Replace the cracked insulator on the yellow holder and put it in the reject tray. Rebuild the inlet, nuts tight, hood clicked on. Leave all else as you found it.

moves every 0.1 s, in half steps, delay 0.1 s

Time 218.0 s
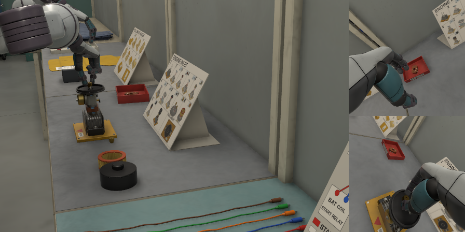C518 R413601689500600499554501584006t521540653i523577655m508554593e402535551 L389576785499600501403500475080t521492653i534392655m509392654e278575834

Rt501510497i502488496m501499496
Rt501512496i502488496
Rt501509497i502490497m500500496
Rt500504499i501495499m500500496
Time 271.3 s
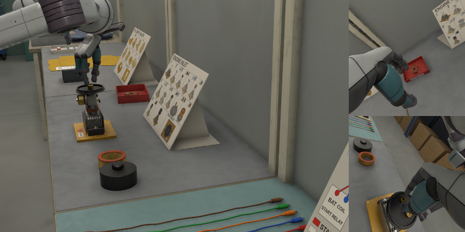C518 R416598679500600501458500409011t521536654i524580655m509554593e417528596 L389577785499600501403499475080t521492653i534392655m509392654e278575834

R498498499498376499500e487462497
R497498497499376496500
R497498497499376498500e487492443
R499500496499376498500e482496422
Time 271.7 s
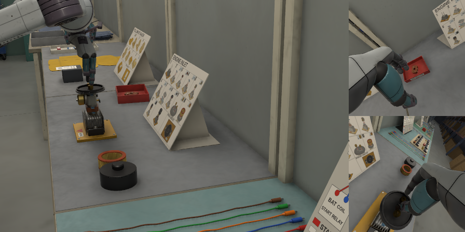C518 R416597679500600500544500410011t521536654i524580655m509554593e415522595 L389577785499600501403500475080t521492653i534392655m509392654e278575834

R499500498501378498500
R499498498504380499500e467516380
R499500496504384499500
R499500496504388499500e454542361
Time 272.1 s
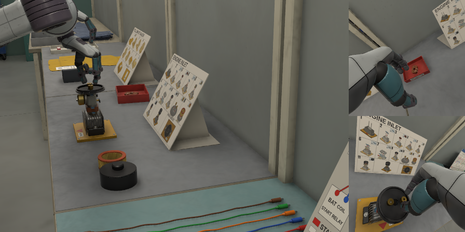C518 R416597679500600499597500476011t521536654i524580655m509554593e410523577 L389577785499600501403500475080t521492653i534392655m509392654e278575834

R499504496504394499500
R501510498504400501500e449554383
R504516499504406501500t500503500i499499500e450540401
R502516499504414501500t500506500i500496500e454518427
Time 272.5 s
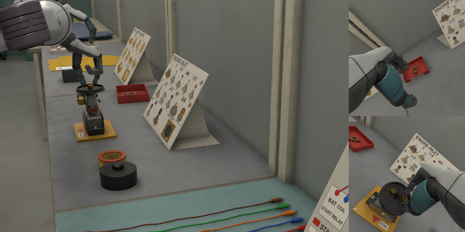C518 R416599678500600499587501548011t521536654i524580655m509554593e401532552 L389576785499600501403500475080t521492653i534392655m509392654e278575834

R502512499504424501500i500495500e466518447
R502512499505428503500t500503499i500498499e475520461
R502512499505440503500t501505498i501495498m500500498
R502506499504466501500t500501500i500499500m499500500
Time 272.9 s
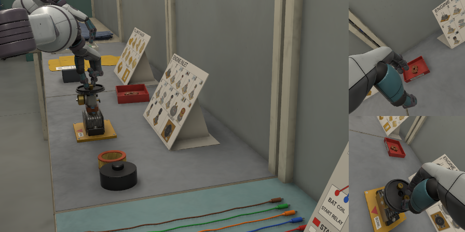C518 R416602678500600500549500587005t521541653i523577655m509554593e395535541 L389577785499600501403500475080t521492653i534392655m509392654e278575834

Rt500506499i501494499m500500499
Rt501511497i502489497m500500496
Rt501514496i502485496
R500502500500512500500m500500496e502506501
